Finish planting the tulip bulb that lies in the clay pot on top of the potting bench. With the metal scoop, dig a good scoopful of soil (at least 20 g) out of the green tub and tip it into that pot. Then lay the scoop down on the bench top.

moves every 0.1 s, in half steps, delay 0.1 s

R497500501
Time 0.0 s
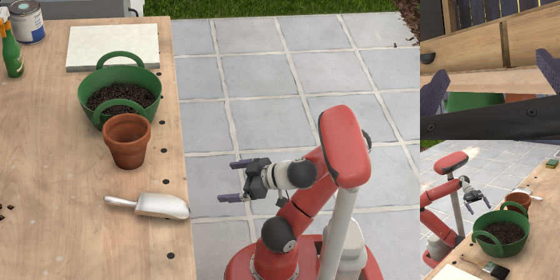C543 R518805537417547531470510405110e617809582

R499496502
R499484502e500484500
R499470502e500468500
R497456501e500456500
R497446501e498454499
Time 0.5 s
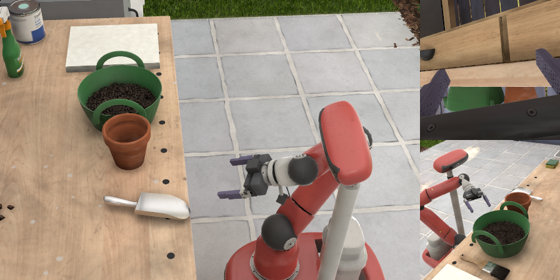C543 R518801537417547531470510405110e616806582

R497446501e496454498
R499454502e498458499
R499462502e502460501
R497460501e502458501
R497458501e500456500
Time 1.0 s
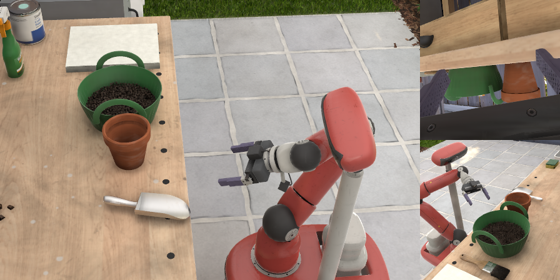C543 R518789537417547531470510405110e616795582

R497456501e500456500
R499456502e502458501
R497462501e502458501
R497474501e504464502
R497488503e504480502
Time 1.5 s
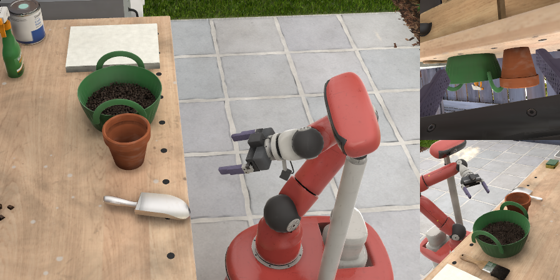C543 R518778537417547531470510405110e616783582

hold
hold
R499498502
hold
R497498501498500499497
R489498495493498497500
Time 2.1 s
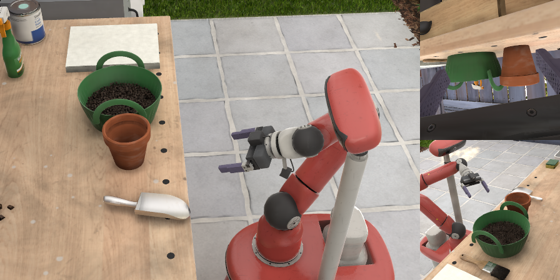C543 R518777537417547531470510405110e617781582

R479496489486494492489
R462492477477488483500
R443488465465486474484
R424482450455484463500
R411478438452484455479
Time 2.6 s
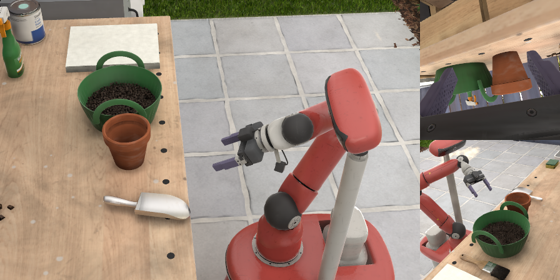C543 R511775532422560517477497403083e609776582

R399476426454488456500
R393476419456492460480
R391480418465494461500
R390486422473492462494
R392498436485486465500
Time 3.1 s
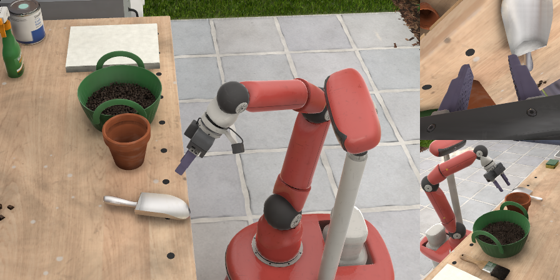C543 R485770513451585482479468408046e577761568

R398508454495478467500
R416512473500476474500
R435514485504478480500
R460508496505486489500
R479504498502492494500
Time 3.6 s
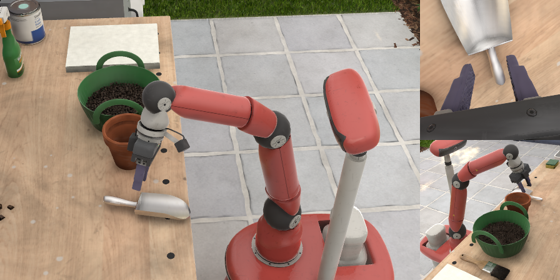C543 R462771501479594472486469406042e544762542

R493500501501496498500
hold
hold
hold
hold
hold
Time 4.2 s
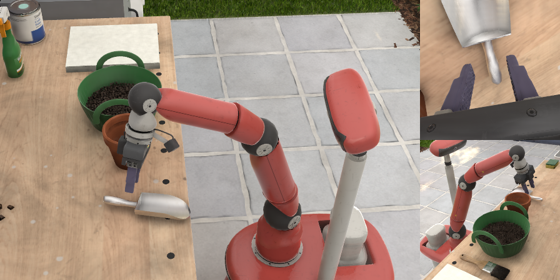C543 R458772501483595473489471405042e539764539

R504496502
R503494503
hold
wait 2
R501514498
R499532493
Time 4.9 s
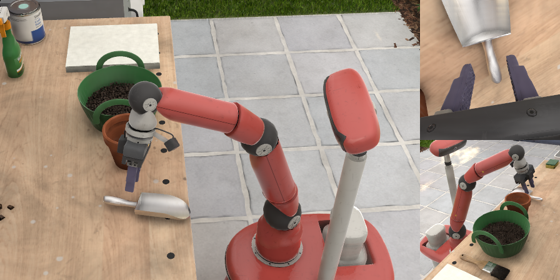C543 R459772501483595473489471405042e538764539

R496546489
R492552488500502500500
R494546489
R495536491
R497524497
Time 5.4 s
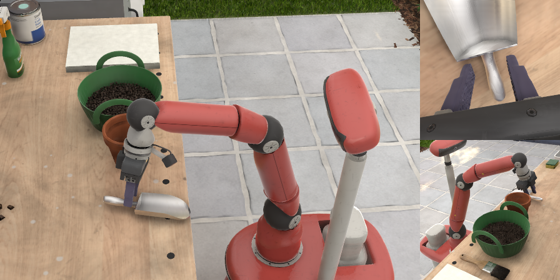C543 R457783498483595473488471405042e542762540

R498514499
R500504500
hold
R502498501500500500460
R502498501500500500460
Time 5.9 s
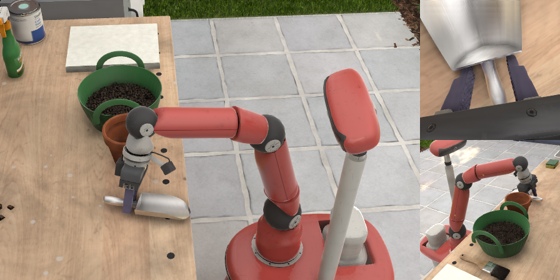C543 R456787497483595473488471405042e543762541

R501498503500500500460
hold
hold
hold
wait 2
R503488503500502500500
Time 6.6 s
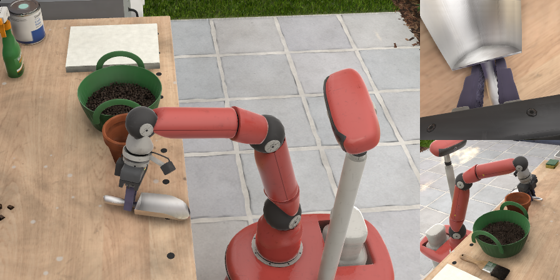C543 R456787497483595473488471405016e543762540

R502476505500508500500
R503468514499532502500
R502466525500560500500
R510472533500578500500
R514486534500586500500
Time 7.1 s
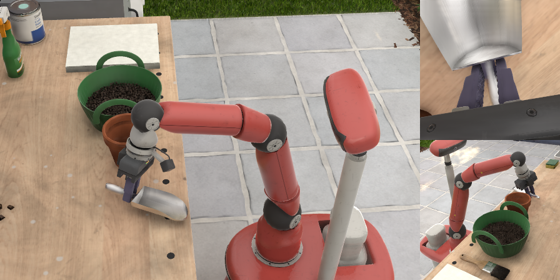C543 R456781500476595479461471413016e544762541

R522494531500588500500
R525496528500590500500
R531498524500590500500
R533500519500590500500
R536504513498588499500
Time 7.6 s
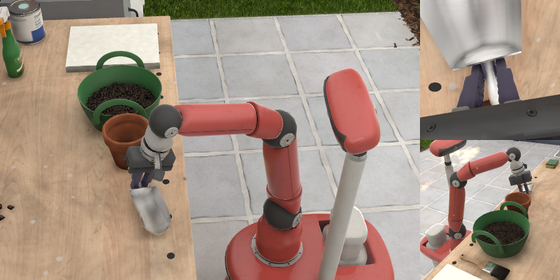C543 R462780507468595503410470467016e551760543

R536510507498586499500
R532522501500576500500
R526532496500562500500
R514528497500538500500
R506516501498516499500
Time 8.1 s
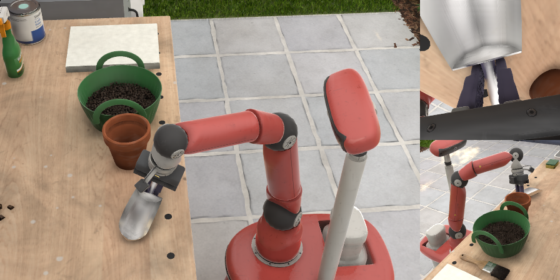C543 R470785508476594522409470530016e551761541

hold
hold
hold
hold
hold
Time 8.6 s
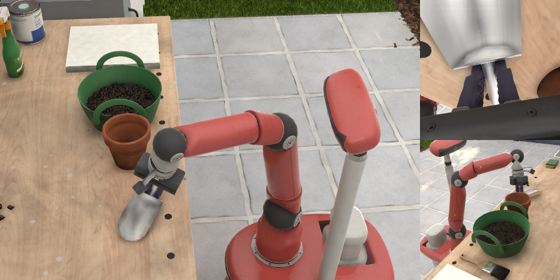C543 R470787508477595523410471533016e551761541

R502500501500500500526
hold
hold
hold
hold
hold
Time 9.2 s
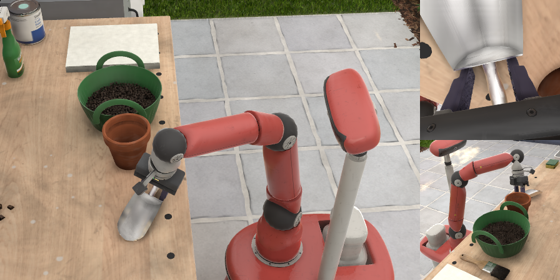C543 R470787507477595523410471533042e551761541

R503492503497500501500
R507480503493498501500
R509472504481496505500
R509474504462492508500
R508478506449488508500
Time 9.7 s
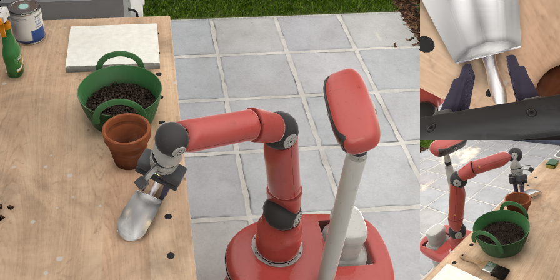C543 R471784507476596516410472533042e552760543

R508478508447486508500
R505482504455488504500
R503488503468490504500
R502492501481494503500
hold
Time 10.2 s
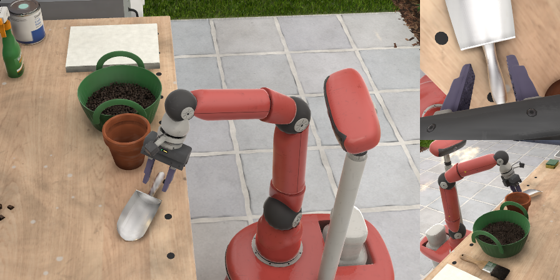C543 R472779508471593476408480533042e561759556

R501498503
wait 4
R501500503
hold
hold
hold
R496512498
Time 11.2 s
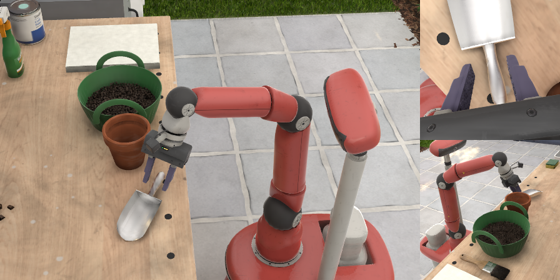C543 R472779508471592473408481533042e562759557

R491524496
R490532493498500499500
R490532493
R493524495
R497514497
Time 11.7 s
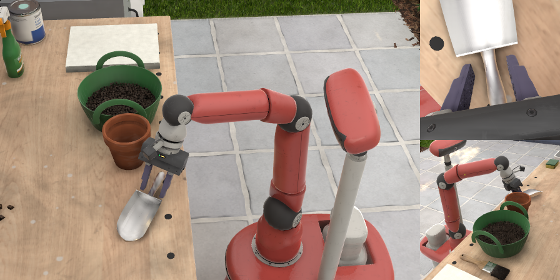C543 R470785507471592472408481534042e562759557

hold
hold
R501498503500500500460
R501498503500500500460
R501500503500500500464
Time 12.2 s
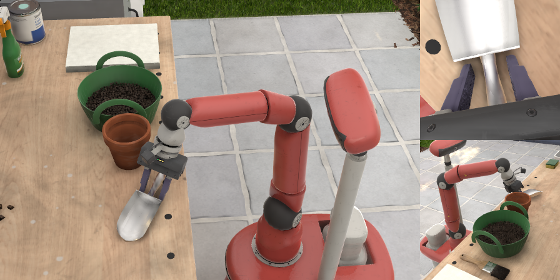C543 R469787506471592472408481534036e562759557

hold
hold
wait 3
R504490502501502503500
R508476501502504505500
R514452502502510510500e507500514
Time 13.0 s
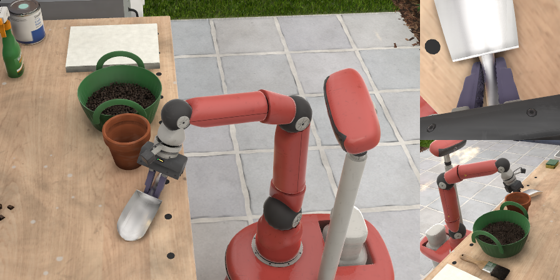C543 R469787506471592472408481534017e562759557

R521432502503516512500e508500517
R527410503504520517500
R531396504507524520500
R530388515510528522500
R525390533513530521500
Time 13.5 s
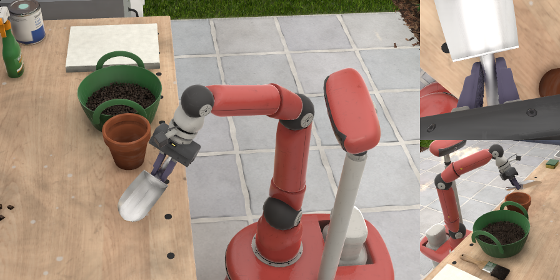C543 R476765507454587483419466548017e564759558

R517402562514528517500
R509418586516526513500
R503434606517524512500
R496446616516522509500
R493458623515518506500
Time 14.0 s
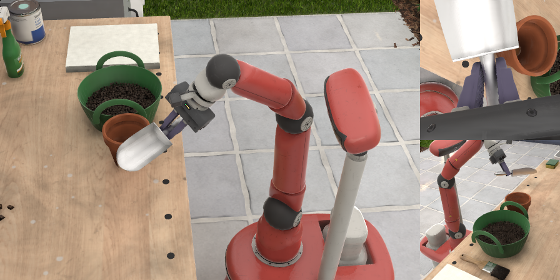C543 R479745523442581505436451558017e563759556

R489466626515516504500
R487472627514516502500
R486478629514516502500
R484482628513514499500
R486482629513514499500
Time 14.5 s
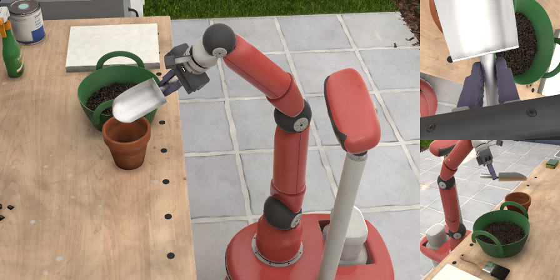C543 R475736555442578524446441560017e562759556

R485486626516514498500
R486488624516514498500
R485494620517514496500
R485502616518516495500
R488516604520518489500
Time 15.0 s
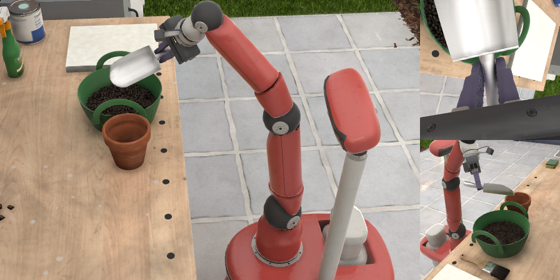C543 R471733587448575541452435558017e553759554

R490528589522518485500
R493536567521516483500
R493540547518512484500
R494530528512508488500
R497518516507506494500
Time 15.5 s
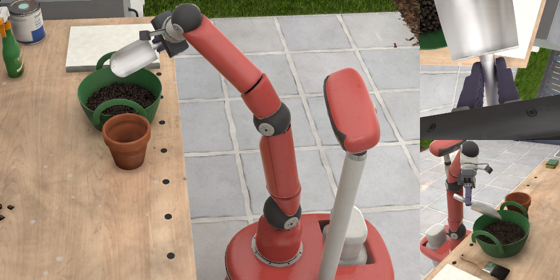C543 R469741608465572560451431554017e548760553

R501508507503504497500
hold
hold
hold
hold
R497508501501500498500
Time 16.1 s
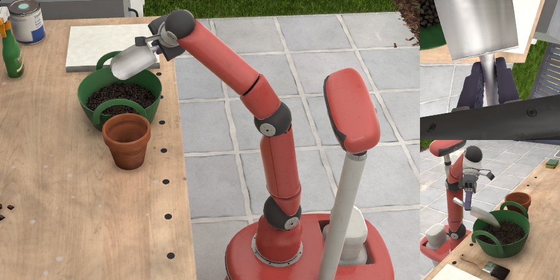C543 R468744610469571563450431553017e548760553

R494520499502500494500
R488538497507498490500
R485548496509498484500
R481550494515496480500
R476548494518492477500
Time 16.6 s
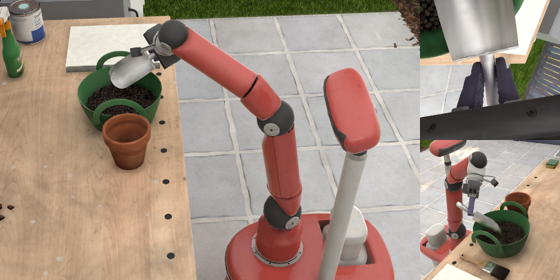C543 R466751609473570566445433549017e550760553

R475546492518492479500
R473546491511494485500
R472546479492496499500
R471544472473498512500
R470540463461496516500
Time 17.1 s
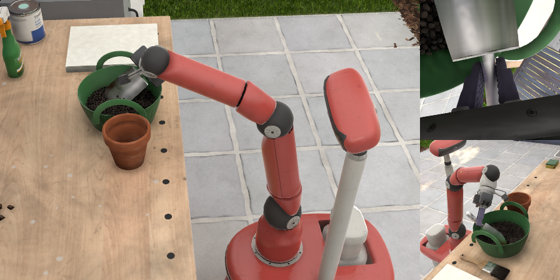C543 R458763606479567571434436540017e549760552

R473534456457492510500e481504489
R489522454455494498500e464508487
R505508454454496491500e452512490
R517496466450502496500
R522486475448508504500
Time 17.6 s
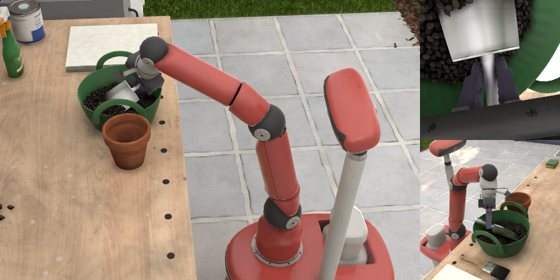C543 R454770596474587542436452560017e543761550

R524478491451510514500
R520476504453508519500
R519474517453504523500
R517474522456504522500
R515470522462504523500
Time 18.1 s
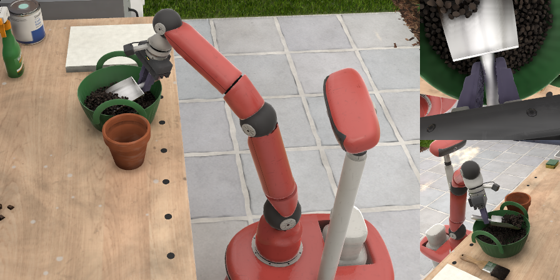C543 R459765594464593500445479581017e539762557

R514468519467504521500
R514462517472504519500
R514460517477504518500
R511460516479504517500
R510462513482504516500
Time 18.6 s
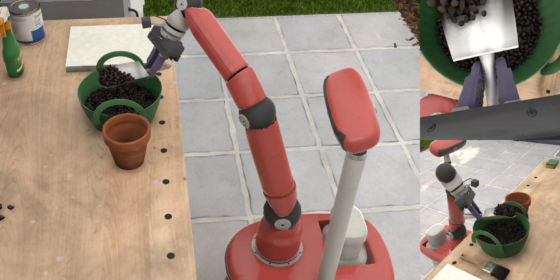C543 R462757599450584480450491586017e539763563

R506470511488504512500
R506480507492504509500
R504490502
hold
hold
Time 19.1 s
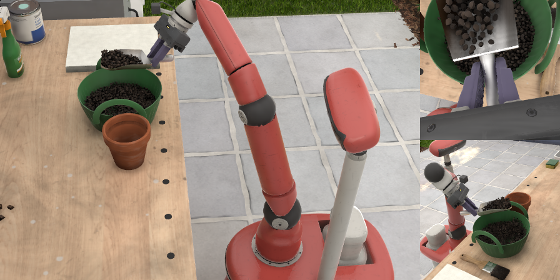C543 R464751601442577473453495588017e539763566

hold
hold
hold
hold
R503496499
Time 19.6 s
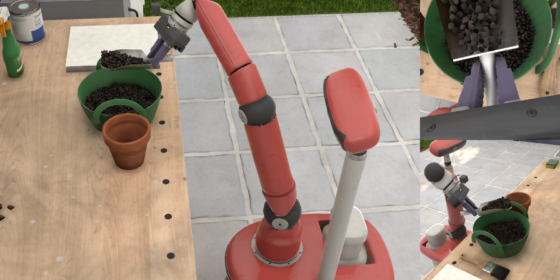C543 R464751601442577473453495588017e539763566

hold
R503498499
hold
hold
R505498493499498502500
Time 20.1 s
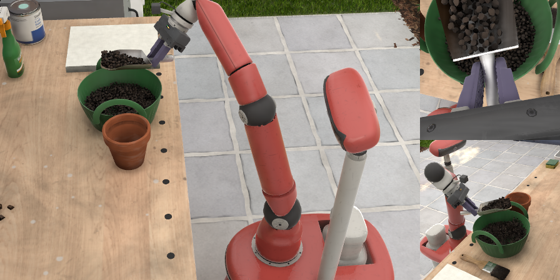C543 R464751601442577473453495588017e539763566

R508498486499496502500
R511498474499494502500
R514498462500490500500
R518498447500486500500
R520500439499484502500
